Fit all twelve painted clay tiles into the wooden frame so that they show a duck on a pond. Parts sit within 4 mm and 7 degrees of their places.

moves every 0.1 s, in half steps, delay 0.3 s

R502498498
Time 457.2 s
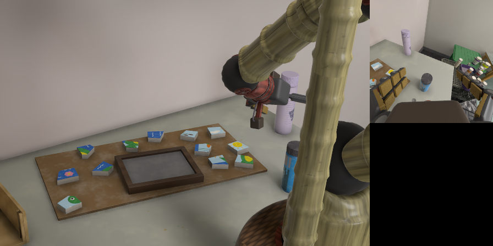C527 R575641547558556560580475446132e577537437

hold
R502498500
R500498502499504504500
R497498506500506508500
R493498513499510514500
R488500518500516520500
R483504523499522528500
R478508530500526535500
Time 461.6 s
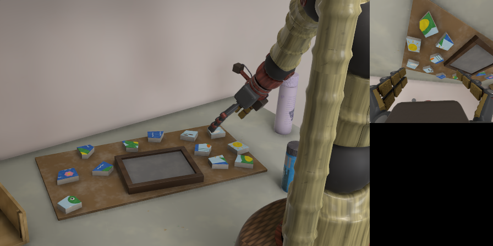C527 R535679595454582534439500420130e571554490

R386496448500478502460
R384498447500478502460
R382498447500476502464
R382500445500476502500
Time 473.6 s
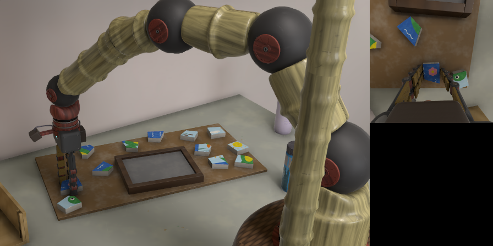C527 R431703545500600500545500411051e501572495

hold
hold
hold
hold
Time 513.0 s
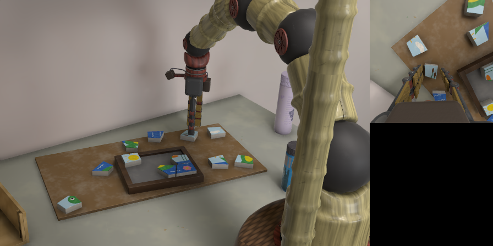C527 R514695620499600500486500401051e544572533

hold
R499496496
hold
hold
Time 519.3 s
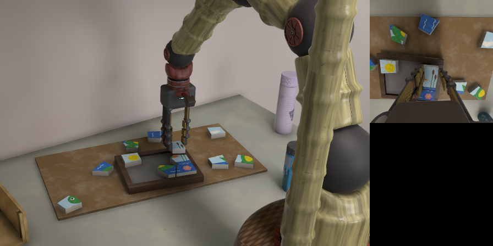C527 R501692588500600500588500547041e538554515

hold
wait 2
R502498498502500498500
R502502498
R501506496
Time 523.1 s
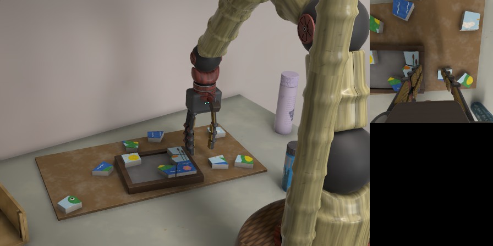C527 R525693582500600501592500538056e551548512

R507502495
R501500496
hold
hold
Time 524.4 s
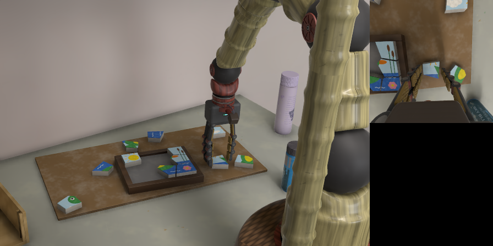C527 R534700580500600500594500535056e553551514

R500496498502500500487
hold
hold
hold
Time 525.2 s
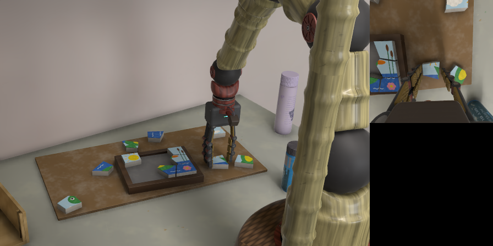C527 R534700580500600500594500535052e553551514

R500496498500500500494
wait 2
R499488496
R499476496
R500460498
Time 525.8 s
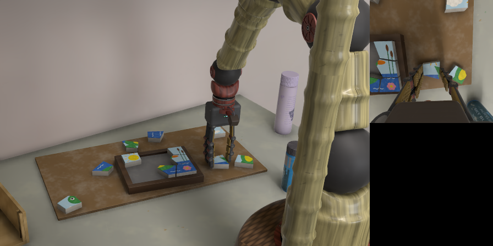C527 R534700580500600500594500535048e553551514

R499452496
R485454493
R466462487
R431476479
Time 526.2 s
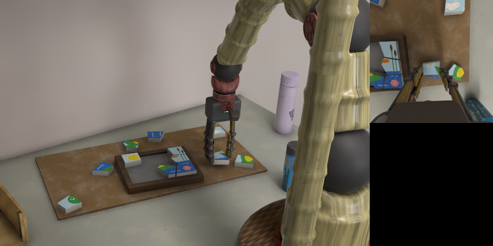C527 R534694580500600501594500535048e554547511

R398490468
R377498460
R369496459500502502500
R367494458
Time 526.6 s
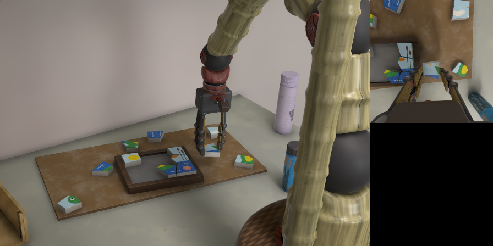C527 R521689576501600500594499535048e548545508

R369496459
R375496460
R387498464
R417498474
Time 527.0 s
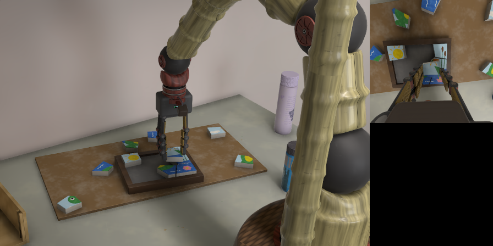C527 R493689568501600500594499534048e534547504

R452502483
R483502493
R498500500
R504500503500500502500
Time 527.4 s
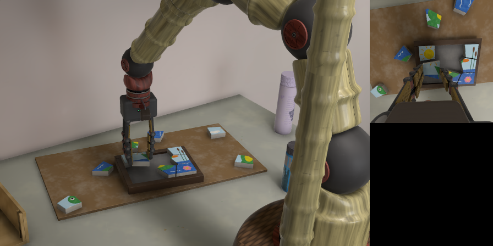C527 R474690563501600500594499534048e524550502

R504502501
hold
hold
R502496498
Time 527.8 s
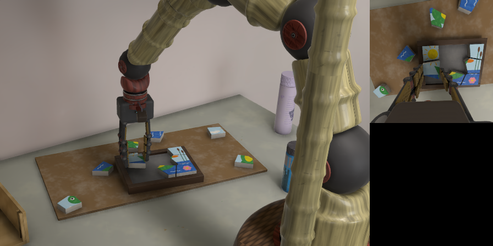C527 R474691563500600500594500534048e524551502

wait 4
R504498503
hold
R504496501
hold
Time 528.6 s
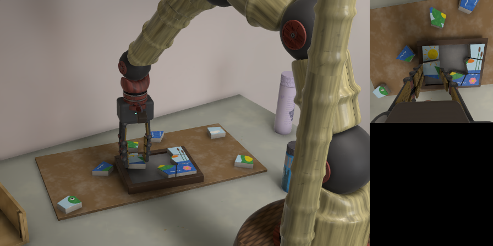C527 R474691563500600500594500534048e524551503

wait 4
R502498498
R502500498
R503502496
R502504498
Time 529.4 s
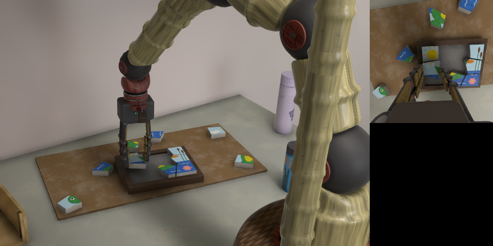C527 R474691563500600500594500534048e524551503

R502508498
R502508498
R504508499
R504508499
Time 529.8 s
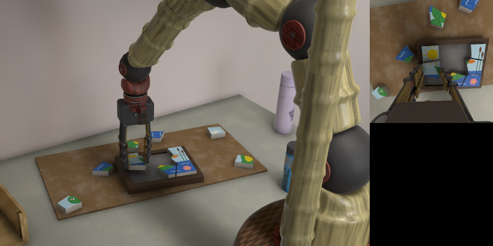C527 R474693563500600500594500534048e524552503

R502508498
R498506500
R498504500
R500502500
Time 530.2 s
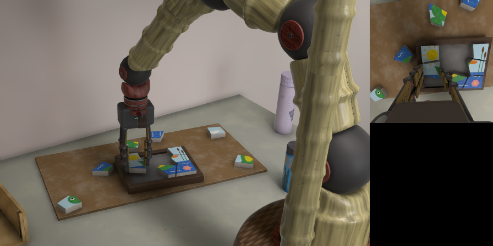C527 R474696563500600500594500534048e523553504

hold
R502496498
hold
hold
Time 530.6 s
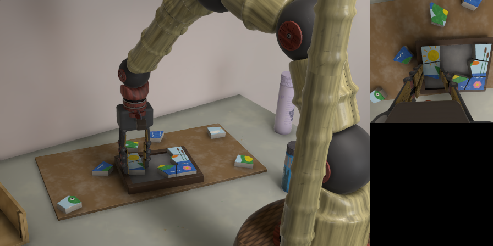C527 R473697563500600500594500534048e522554504

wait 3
R502496500500498500510
R502496500500498502503
R502492498500500502500
R502486498
R502480498
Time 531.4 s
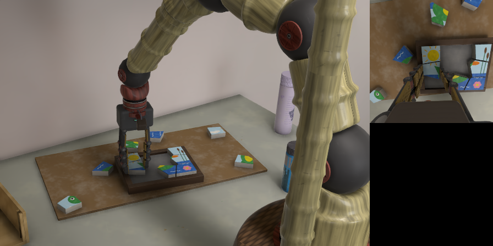C527 R474697563500600500594500535048e523554504

R500476498
R490478486500494500500
R470484464500488500507
R445492438500478500500
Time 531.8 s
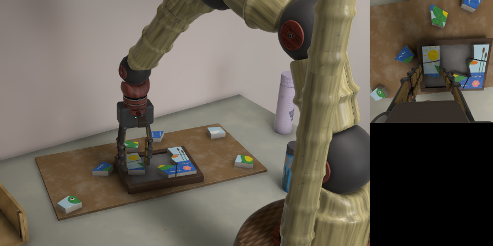C527 R473693563500600500594500534051e523552503

R422494418500470500500
R409498403500466500500
R405500398500464500500
R407502401500462500500
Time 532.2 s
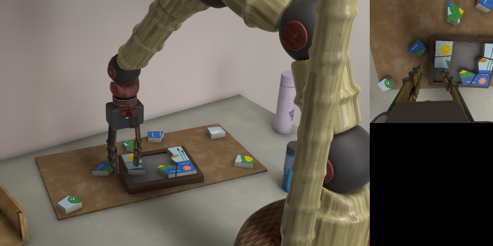C527 R463692552500600500588500548052e518551497

R412504406500464500500
R428508421498470502500
R451510446498480502500
R475508473498490502500
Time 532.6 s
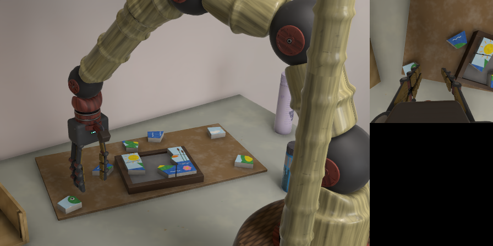C527 R443693531501600501572499569058e507552487

R492504490500496502500
hold
hold
hold
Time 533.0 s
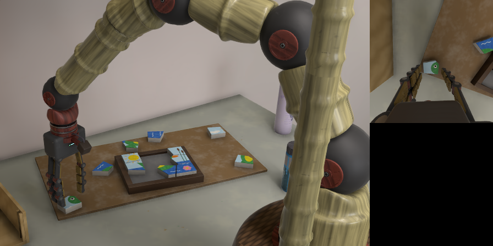C527 R435695523501600500565499576058e503555484

hold
R504502499
R504508499
R504516499
R504520501
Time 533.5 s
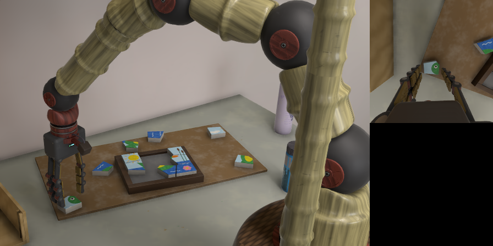C527 R435695523500600500565500576058e503555484

R504516501
R502508500
R502502500
hold
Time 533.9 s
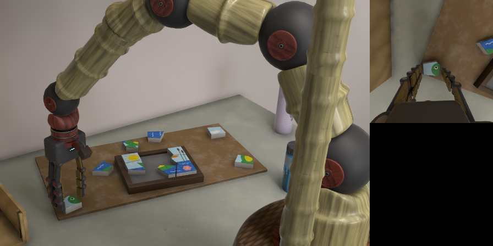C527 R435700523500600500565500576058e502557485

hold
R502496498500500502487
hold
hold
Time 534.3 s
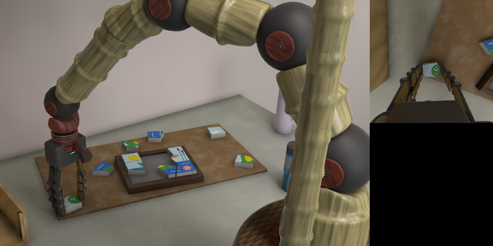C527 R435701523500600500565500576058e501558485

hold
hold
hold
hold
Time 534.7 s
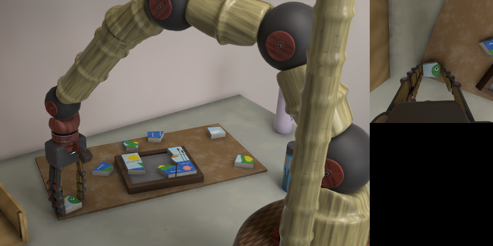C527 R435701523499600500565500576052e502558485

hold
R504496501500500500494
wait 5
R502488498
R502476498
R502460500
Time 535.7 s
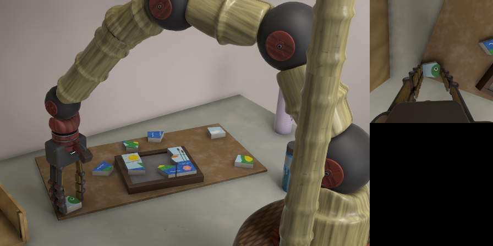C527 R435701523500600500565500576050e502558485

R506452501
R511454506498506500500
R519462516498516500500
R536476537500536500500
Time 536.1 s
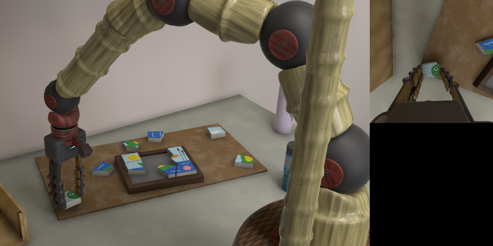C527 R435694523499600500565500576050e504554483

R556490558500558500500
R579496578500580500500
R591496591500592500500
R597496598500598500500
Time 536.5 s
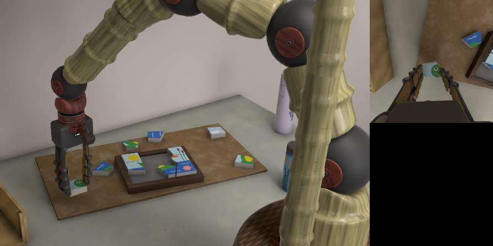C527 R442690530500600500582500557050e509550486

R599498598500602500500
R599498598500602498500
R598496596500602498500
R598496596500600498500
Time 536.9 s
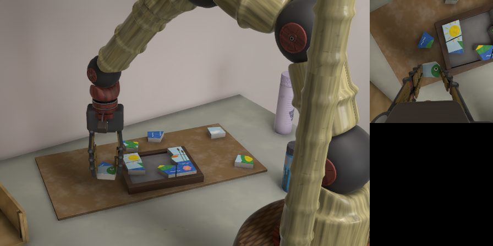C527 R461690550499600499600501490050e518549496

R594496595500598500500
R583498585502586500500
R570498568502570498500
R547500544502548498500
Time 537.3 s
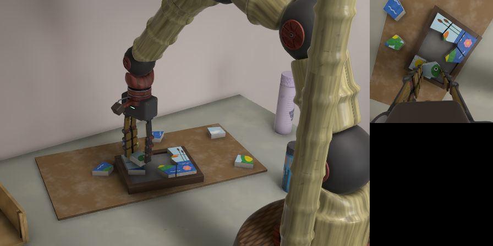C527 R481690570499600499567499426050e528550507

R524502523500526498500
R509502508500510498500
R502500500
R498500498502500500500
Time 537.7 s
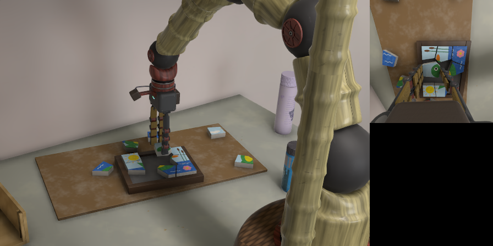C527 R492691581500600499535499406050e533552512

R499500496
R501500496
hold
hold
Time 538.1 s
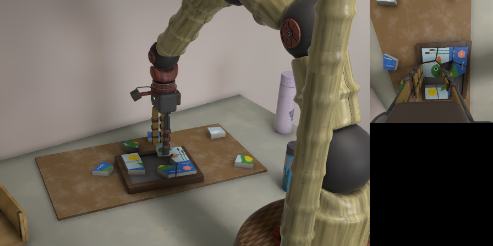C527 R492691582500600500534500406050e532553513

hold
hold
hold
hold
R500496498
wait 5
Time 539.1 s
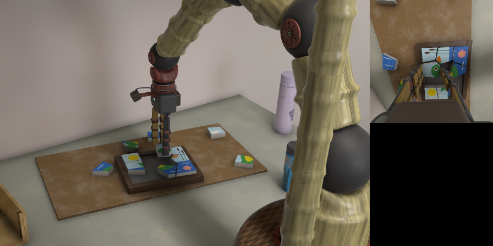C527 R491692581500600500534500406050e532553513

R501498496
hold
R500502498
R500504498
R500508498
R500508498
R502508498
R502508498
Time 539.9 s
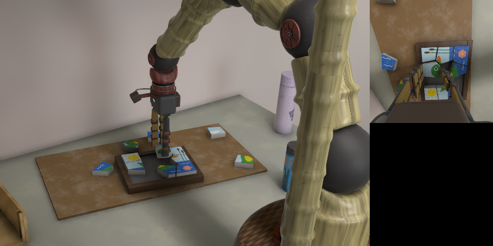C527 R491693581500600500534500406050e532554513

R502508498
R504506501
R504502501
R502502500
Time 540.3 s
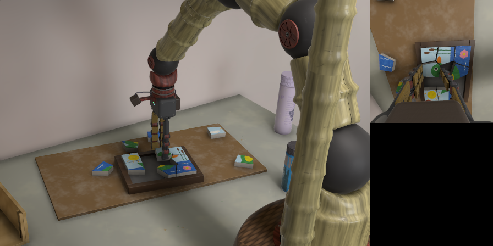C527 R491696581500600500534500406050e531555514

hold
R500496498
hold
hold
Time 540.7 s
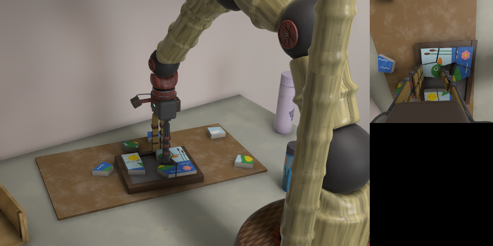C527 R492697582500600500534500406050e531556515

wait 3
R503496496500502500500
R502496498500502500510
R502496498500500500504
hold
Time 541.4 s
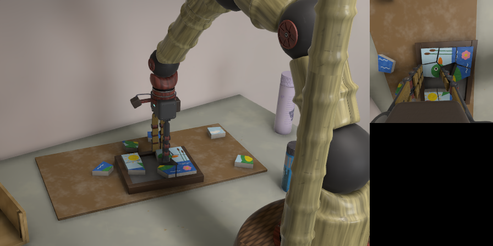C527 R492697582500600500533500406050e531556515

R502490498
R502482498
R502474498
R504472501
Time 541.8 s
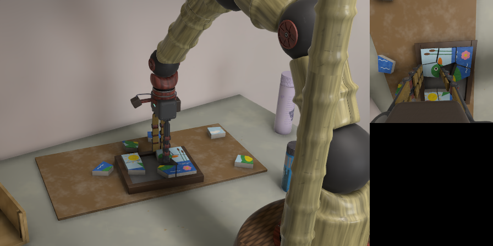C527 R492696582500600500533500406056e532556515

R517478516500502500500
R534490535500504500500
R558496560500506500500
R576498582500506500500
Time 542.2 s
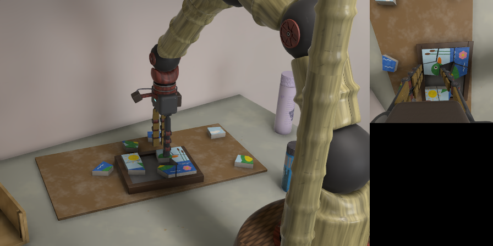C527 R493692583500600500533500406054e533553514

R586496592500508500500
R590496595500508500500
R590498593502508500500
R588500592502508498500
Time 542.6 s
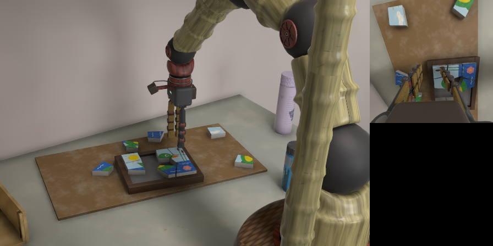C527 R507692599500600499529499404054e540558522

R581504587502508498500
R573506577502506498500
R553508553502504498500
R531506530502504498500
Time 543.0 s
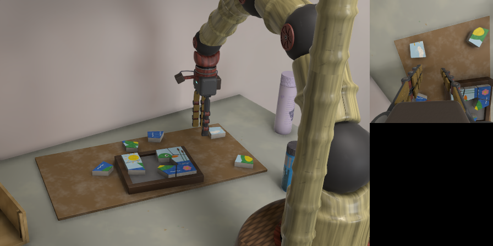C527 R525693619500600499523499403054e549566533

R510504510
R502502498
hold
hold
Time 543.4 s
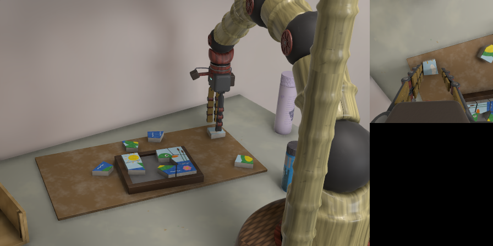C527 R533695628500600499520499402054e553572538

hold
R498500498
R498506498
R499514496
R499520496
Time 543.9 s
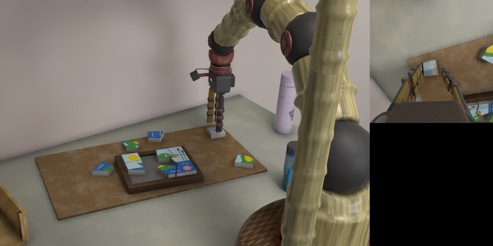C527 R533695627500600500520500402054e553573538

R498516498
R500508498
R500502498
hold
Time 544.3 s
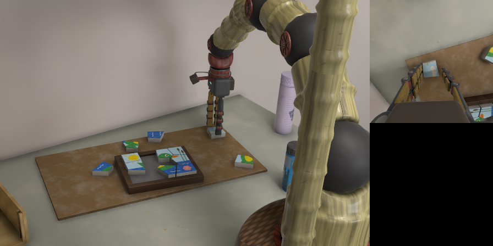C527 R533699627500600499520499402054e553575539

hold
R501496496502500500488
R501496496
hold
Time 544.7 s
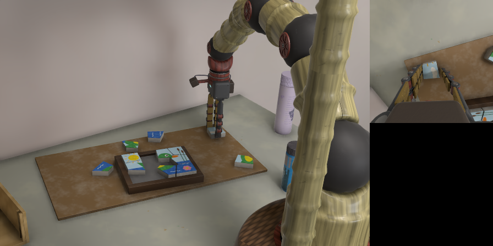C527 R533701628500600500520500402054e553576539

hold
hold
hold
hold
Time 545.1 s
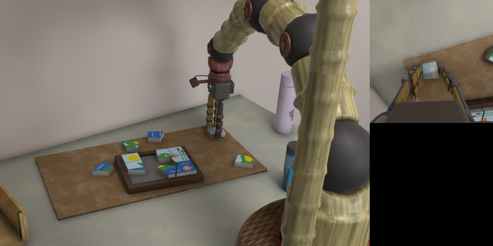C527 R533701627500600500520500402054e553575539

hold
R501496496500500500494
hold
hold
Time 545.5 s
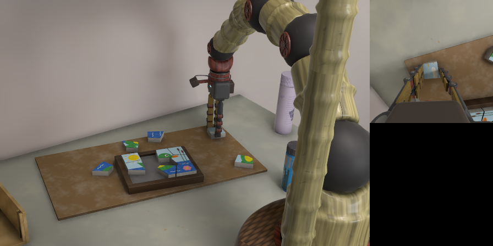C527 R533701628500600500520500402047e553575539

R498486498
R498474498
R500460498
R501452494500498500500
R499452494500496500500
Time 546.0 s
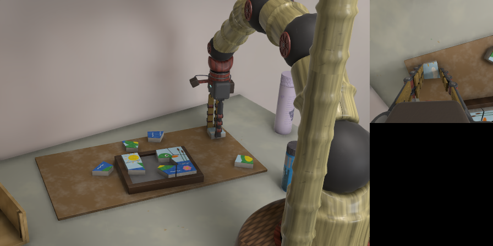C527 R533700628500600500520500402046e553574539

R494460491500490500500
R485478483498474500500
R474490475498458500500
R462496462500438500500
